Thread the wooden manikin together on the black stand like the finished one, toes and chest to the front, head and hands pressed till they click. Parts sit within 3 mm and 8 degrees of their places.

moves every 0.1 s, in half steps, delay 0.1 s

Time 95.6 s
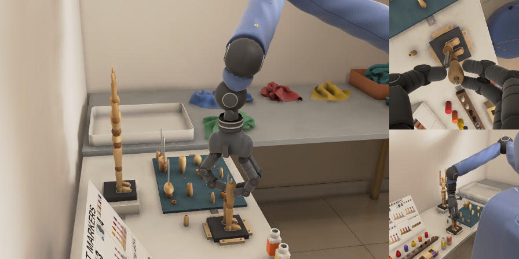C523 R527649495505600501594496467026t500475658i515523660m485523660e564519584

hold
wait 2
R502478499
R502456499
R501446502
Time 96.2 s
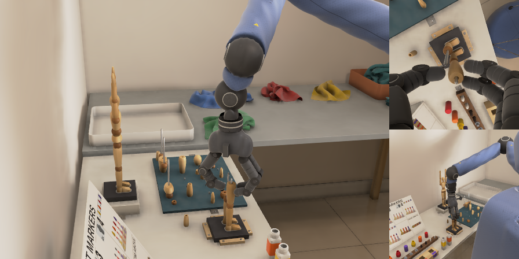C523 R527646495505600501594496467027t500474658i515524660m485524660e566517585

R498452508502496499500
R487462531500486500500e523474516
R476474557500476500500
R467486583500466500500
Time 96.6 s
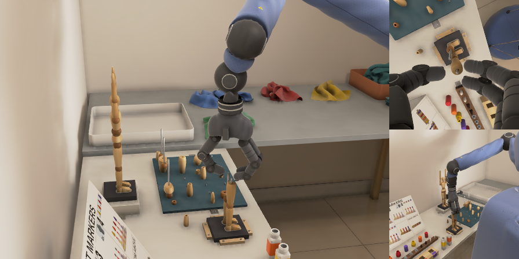C523 R525637500505600501596496474028t500474658i515524660m485524660e571511589

R462496594501462502500
R461504599499460503500e533496548
R460508597499460503500
R461510599501460502500
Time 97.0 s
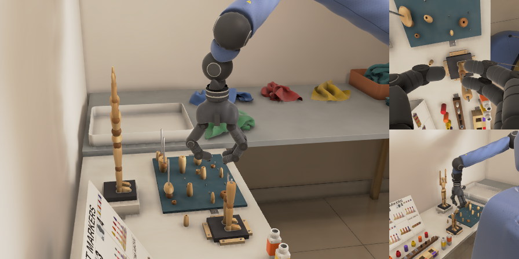C523 R517637521504600501600496502028t500474658i515524660m485524660e578510599

R461516596501460502500
R461520596499460503500e522510536
R461522596499460503500e520510533
R461524596499460503500e515520533
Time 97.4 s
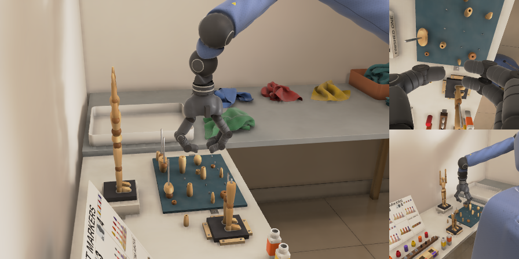C523 R508641542502600501595497532028t500474658i515524660m485524660e583511607

R463530595499462503500e509548545
R464538592501464502500e505554543
R466544588501464502500e503558539
R468550577499466503500e501564538
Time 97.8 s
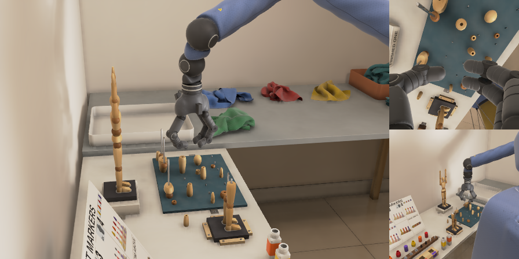C523 R500649563502600500582498558028t500474658i515524660m485524660e585521616

R475554563499474503500e495556525
R485550542501484502500e492542513
R494540519502490503500e491542511
R497518502e494532509
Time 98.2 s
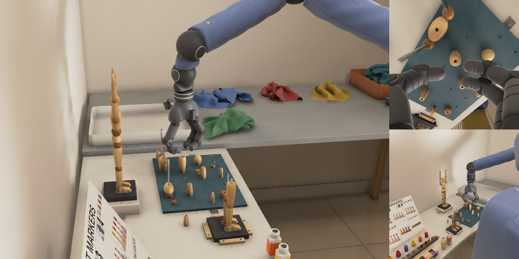C523 R495661576501600500571499571028t500474658i515524660m485524660e584531620

R501504497501500502500
hold
hold
R499508498
